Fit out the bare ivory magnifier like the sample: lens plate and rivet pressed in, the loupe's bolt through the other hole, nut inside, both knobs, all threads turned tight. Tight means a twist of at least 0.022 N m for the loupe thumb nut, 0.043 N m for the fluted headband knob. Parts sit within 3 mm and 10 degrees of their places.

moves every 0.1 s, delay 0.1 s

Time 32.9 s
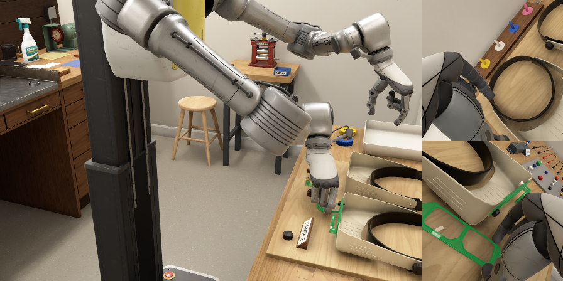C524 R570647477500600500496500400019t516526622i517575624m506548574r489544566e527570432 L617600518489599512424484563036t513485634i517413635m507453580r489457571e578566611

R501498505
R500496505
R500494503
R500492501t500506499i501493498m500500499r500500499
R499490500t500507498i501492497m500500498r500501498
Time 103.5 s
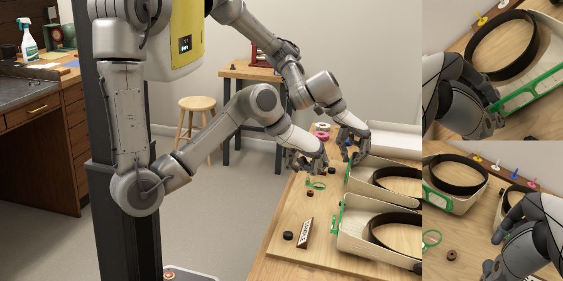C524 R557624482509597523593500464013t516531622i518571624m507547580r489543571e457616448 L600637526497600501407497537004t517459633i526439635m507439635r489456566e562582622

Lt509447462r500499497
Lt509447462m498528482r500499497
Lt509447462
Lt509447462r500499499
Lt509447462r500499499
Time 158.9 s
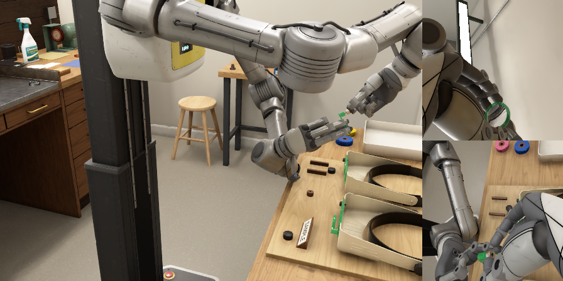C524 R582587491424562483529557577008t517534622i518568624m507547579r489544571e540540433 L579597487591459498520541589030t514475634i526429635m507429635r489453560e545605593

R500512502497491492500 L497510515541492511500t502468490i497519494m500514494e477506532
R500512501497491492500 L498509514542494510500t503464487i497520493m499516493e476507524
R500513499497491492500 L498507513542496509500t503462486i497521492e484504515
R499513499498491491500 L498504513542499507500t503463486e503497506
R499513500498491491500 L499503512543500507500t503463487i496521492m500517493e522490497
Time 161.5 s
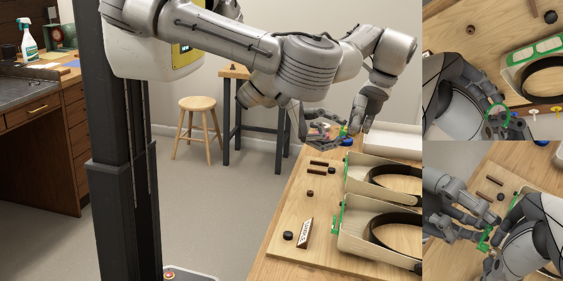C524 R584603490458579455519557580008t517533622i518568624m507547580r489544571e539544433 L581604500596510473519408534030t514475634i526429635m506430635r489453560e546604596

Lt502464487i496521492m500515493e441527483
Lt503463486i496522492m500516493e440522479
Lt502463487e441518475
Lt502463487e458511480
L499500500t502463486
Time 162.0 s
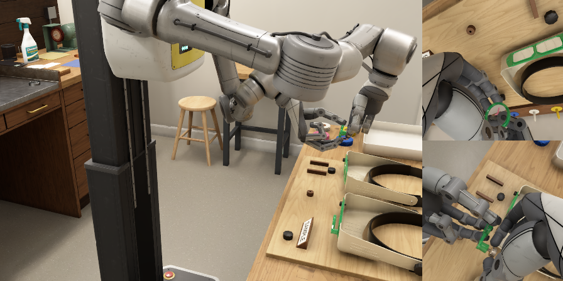C524 R584603490458579455519557580008t517533622i518568624m507547580r489544571e539544433 L581604500596510473519408534029t514475634i526429635m507430635r489453560e515617587

Lt502466488i497520493m499514495
Lt501474492i498516494m499510496
Lt501474492
L498498500503501499500t500474492
L498493501520503494500t501474492e537491493
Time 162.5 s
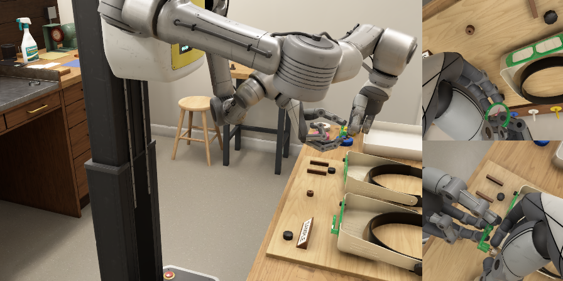C524 R584603490458579455519557580008t517533622i518568624m507547580r489544571e539544433 L581605500596510473519408534030t514475634i527430635m507429635r489453560e511619585

L500488501539504488500t500474492
L503486500547505485500t501472492i496517495m500511496e550483471
L502487498546504485500t501468490i496519494m500513495e536485469
L499488497541504487500t502464488i496521493m500515494e522489472
L498490497534503490500t502463487i497522492e500497475
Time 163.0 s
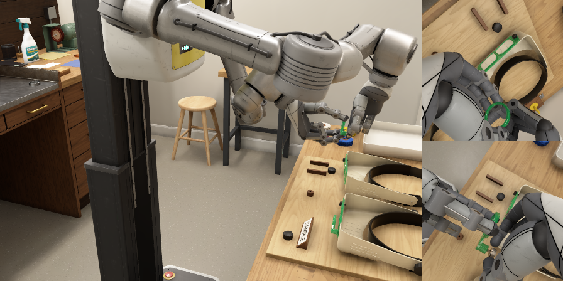C524 R585603490458579455519557580008t517533622i518568624m507547580r489544571e539544433 L581600500595508471500403474030t514475634i526429635m507429635r489453560e530613577

L498493498524502493500t502463487e488502481
L498496499515501495500t502463487e488503488
L499497500507500497500t502463487e495501494
L499498500t501470490i497519493m499512495
Lt500474492i497517494m499510496
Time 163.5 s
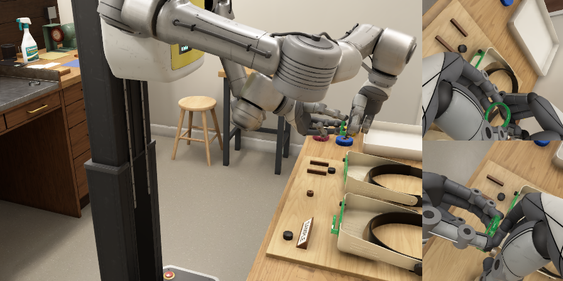C524 R584603490458579455519557580008t517533622i518568624m507547580r489544571e539544433 L581597498595508470488421440029t514475634i526429635m507430635r489453560e527613569

Lt500474492
Lt500474492
L499499501499500500500t500474492
R499499500499500499500t500501500i500498500 L499500501498500499500t500474492
Rt501504500i501495500 Lt500474492
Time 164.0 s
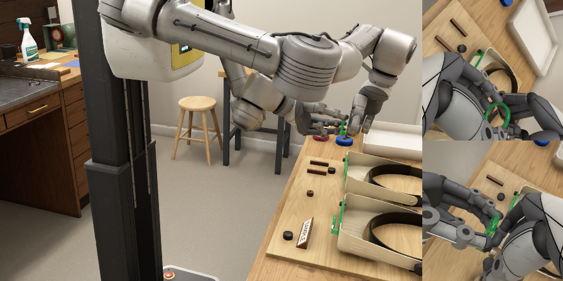C524 R584603490458579455519557580008t517534622i518568624m507547580r489544571e539544433 L581597498595507470488421440030t514476634i526429635m507430635r489453560e527613569

R499499500 Lt500474492
Rt501504501i501495500 Lt500474493
Rt501504501i500499500 Lt500473493
Rt500501500i500499499 Lt500473493
Rt500502499i500495498m500500499r500500499 Lt500473493
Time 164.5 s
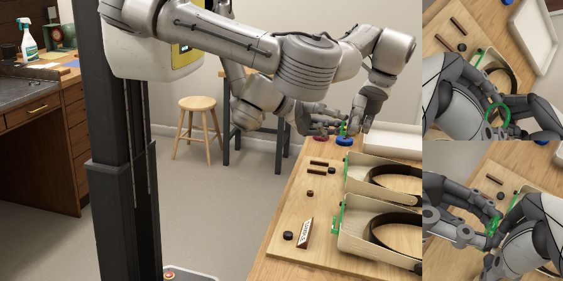C524 R584603490459579454520557580002t518538623i519565625m507547580r489544571e539544433 L581597498595506470487420441030t514476634i526430635m507430635r489453560e527613569

Rt500504498i501493497m500500496r500500497 Lt500473492
Rt500504498 Lt500473492m500509497
Rt500505498m500500497r500500497 Lt500473492
Rt500505499m500500497r500500497 Lt500473492
Rt500504499m500500497r500500497 Lt500473492
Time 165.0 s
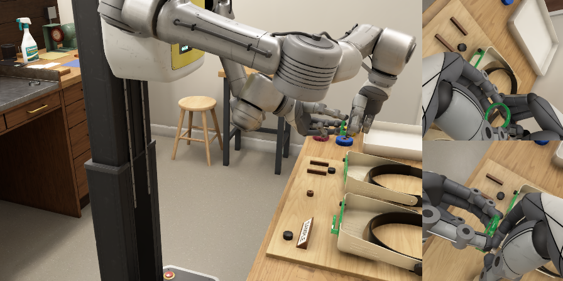C524 R584603490459579454520557580000t518539622i519563624m507547575r489544567e539544433 L581597498595506470487420441030t514476634i526430635m507430635r489453560e527613569

Rt500504499m500500497r500500497 Lt500473492
R499499500502500500500m500500497r500501497 L499500501496500501500t500473492
R498498499509501497500 L499505503477498507500t500473492
R498498498518502494500m500501498r500501498 L499511505457495513500t500473492
R497498498523502493500 L497513504445493517500t500471491i497518494m500510496
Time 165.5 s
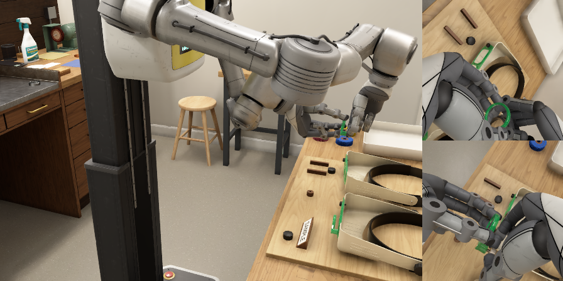C524 R585603490460583461522550584000t518539622i519563624m507547571r489545563e538545430 L581599499595507471494409459030t514476634i526430635m507430635r489453560e524614570

R497498497524502493500 L496514502442493518500t501468489i497519493m500512495e475509537
R497499497524503493500 L496513500441493518500t501464487i497521492m500514494e505501557
R499501498524503493500 L497513497441494518500t501463486i496523491m499515494e503499561
R499502499524503493500 L496513494441495519500t501463487
R498501498524503493500t500503499i500496499r500501500 L494509491441495518500t501463487i496523491e449505531
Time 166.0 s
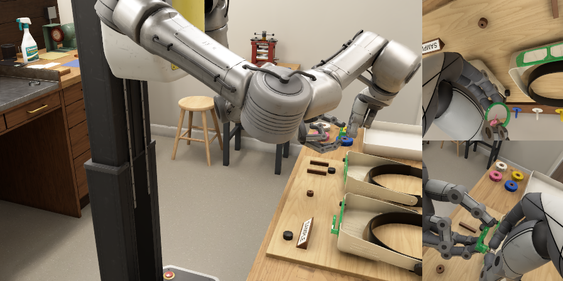C524 R585603491472596501529508595000t518539622i519562623m507548570r489545562e524556416 L580606498596511475523421557029t514475634i525429635m507429635r489453560e514618591

R496500497524503493500t500501500i500499500r500501500 L492505488441494517500t501463487e446503519
R496501497522502493500t500499500i500501500r500499500 L493502487445495516500t501463486
R497502498515501495500r500499500 L495501491462497510500t501463486
R499502500t500499500i500501500 L498500498485499503500t501463486
R500500502494500502500t500499500 L502499505517502494500t500466489i497521492m500513495
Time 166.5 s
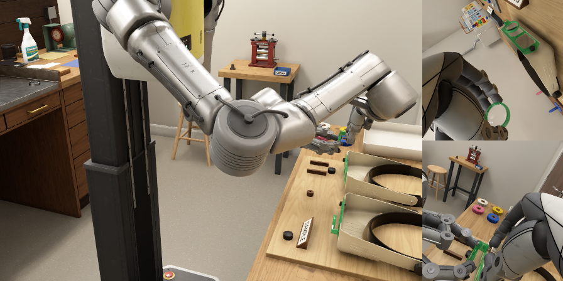C524 R584603491483592534532472591002t518538622i519565624m507548570r489545562e511570411 L577609493595515473527497596029t514475634i526429635m506430635r489453560e487619597

R501500504483499506500t500497500i500502499 L505497512542505486500t499475493i497518494m501510497e570496520
R502499505477497507500 L506494516555506482500t499471491i497519493m500511496e580492508
R501499505476497507500 L505491515558506482500t500466488i497521492m500513494e576490488
R499498503476498507500m500499503r500500502 L503488511559506482500t501463486i497523491m499515493e570487471
R498498502476498507500t500499500m500499506r500499505 L502485507559506482500t501463487m499515494e565484460
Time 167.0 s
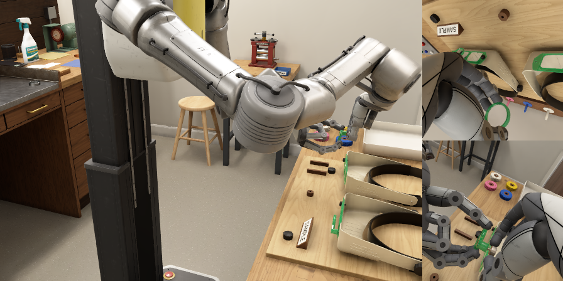C524 R585604491472596503530506595006t517536622i519567623m507548570r489545562e520560414 L580607499596510474524425561029t514475634i526430635m507430635r489453560e514617599

R499498502476497507500m500500506r500499506 L502483504559506483500t501463486e559481453
R499499503477497507500m500500506r500499506 L501483502558505483500t501463486e552478451
R500499503479498506500m500500502 L501484499554504483500t501463486e522489452
R499499503481498506500m500500502r500500503 L499485496549504485500t501463487e478507454
R498499502484498505500t501502501i500498501m500500502 L497489496539503489500t501463487e461513464
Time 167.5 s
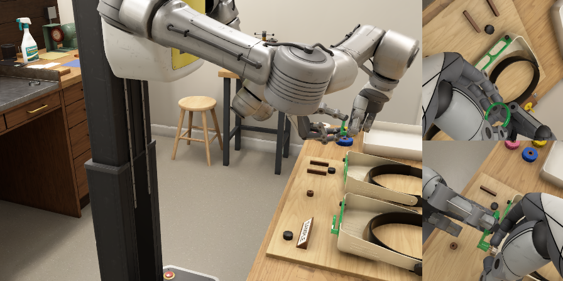C524 R585603490461585465523546586006t517535622i519567623m507547578r489543570e534548426 L582599500596505471495406467029t514475634i526430635m507430635r489453560e539609579

R498499502490498502500t501504501i500496501 L495493498524501493500t501463487e474508479
R498499501500500499500t501504500i500495500 L497499500500499499500t501463486e482506494
R499499499512501496500t501506500i500500499 L500507503471496509500t500466488i496522492m500514495e471511508
R499498498521502494500t500502499i500498499 L500513505451494515500t499472491i496518493m500510496e457515518
R498498498524503493500t500504499i501494498m500500499r500500498 L497515504443493517500t499469490i496520493m500512496e455515526
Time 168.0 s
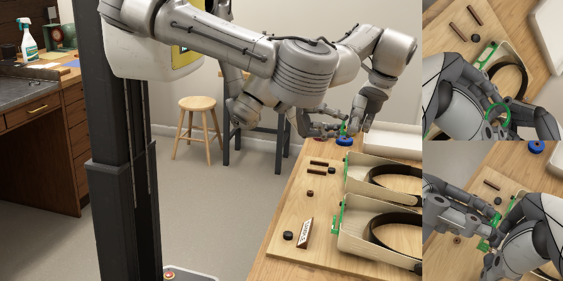C524 R584603490461585464522547585001t518539623i519565624m507547580r489543571e537546429 L581599499596507472497406466029t514475634i526430635m507430635r489453560e523614571

R497498498524503492500t500504498i501493498m500500496r500500497 L496514501441494517500t500465488i497522492m500514495e480508542
R498499498523503492500t500505498r500500497 L496513498441494518500t501463486i497523491m499515494e507499560
R499500498523502493500t500505498m500500497r500500497 L496513495442495519500t500463487e499498559
R499501498524502493500t500505499m500500497r500500497 L495512492441495519500t500463487e466502543
R498501498524503493500t500503499i500497499m500500499r500500499 L493509489441494518500t500463487e448504528
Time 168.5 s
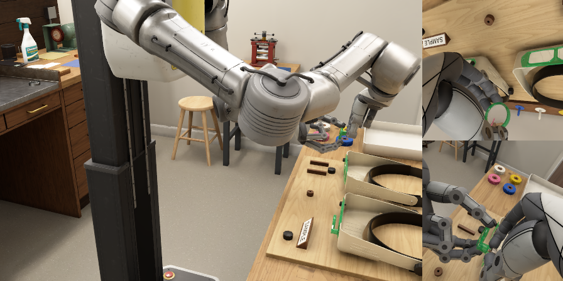C524 R585603491473596504530504595000t518539622i519563624m507547575r489544567e523557415 L580607498596511475525426563029t514475634i526429635m506430635r489453560e513618593

R496500497524503493500t500501500i500499500m500500501r500500502 L492505487441494517500t500463487e446503515
R497501497520502494500t500499500i500501500m500500502 L492502488451496514500t500463487e450502500
R499502499512501496500 L495501494470499508500t500463487
R500501501501500500500t500498500i500500499 L500500501498501500500t500463487
R501499503488499504500t500498500i500501499 L503499508528504490500t500466488i497522492m500514494e548497516
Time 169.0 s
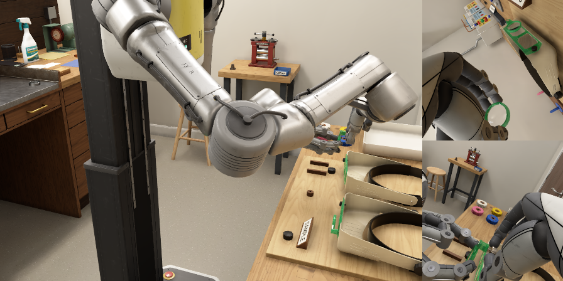C524 R584603491483592535532472591002t518539622i518566624m507547576r489544569e510570411 L577609493595515473528498596029t514475634i526429635m506430635r489453560e488619598

R501499504480498507500t500497500i500502499 L505496513549506484500t498473492i497519494m501510496e575493514
R501499505476498508500i500502500 L505493516557506482500t499469490i497520492m500512495e583489499
R500499503476497507500t500498500i500501500m500500502r500500501 L504490513558506482500t500465487i496522491m499514494e579486481
R499498502476497507500m500500503r500500502 L503486510558506482500t500463487i496523491m499515494e571484465
R499498502476497507500t500499500 L502484506559506482500t500463487e563481454
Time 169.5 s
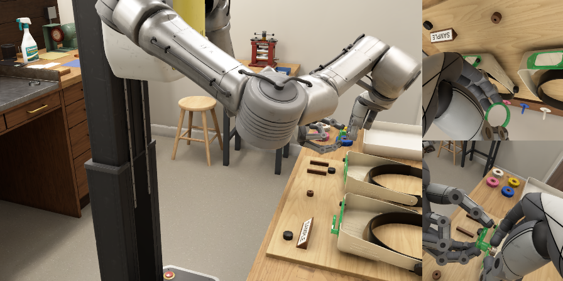C524 R585604491471596499529509595006t517535622i518568624m507547577r489544569e522558415 L580606499596509474523419554029t514475634i525430635m507430635r489453560e520615600

R499498503476498507500m500500502 L501483503559505482500t500463487e555478448
R499499503478498506500r500500501 L501483500557504483500t500463486e537482448
R499499503480497506500 L500484497551504485500t500463486e491502449
R499499503482497506500t500501500i500499500 L498487495546504486500t500463487e457516455
R498499502487499504500t501504500i500496500 L495492496533502490500t500463487e460514470
